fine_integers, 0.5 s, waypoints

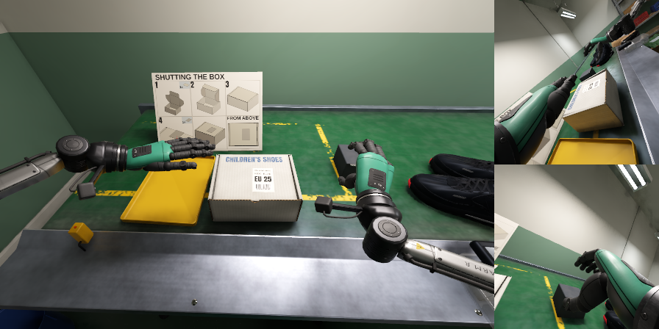R 530 -238 173, 82 -5 -57, 54 -29 79, 70, tips 14 4 124, 22 89 125, 4 89 125, -13 90 121, -27 91 109. L 499 178 144, 20 -45 -87, -33 80 -49, 29, tips 55 -104 74, 26 -144 97, 4 -153 102, -18 -145 98, -40 -123 85. Base. Head 2 35. Camera 139 3 512, 75 3 -66, 3 -100 0
53036,-23801,17319,19126,13849,9572,6988,1450,409,12399,2150,8906,12522,390,8887,12508,-1265,8971,12132,-2744,9058,10874,49892,17799,14370,-5767,28786,-7522,2938,5533,-10409,7440,2642,-14357,9684,442,-15338,10201,-1768,-14467,9755,-4001,-12271,8515,0,0,0,347,6111

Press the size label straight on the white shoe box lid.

53024,-23802,17292,19130,13846,9563,6988,1458,419,12402,2146,8927,12521,394,8907,12510,-1261,8991,12131,-2762,9148,10875,48789,21457,16237,-6965,28234,-8057,2943,5526,-10389,7486,2686,-14319,9735,446,-15263,10271,-1755,-14375,9805,-3997,-12239,8509,-4,-3,0,344,6104
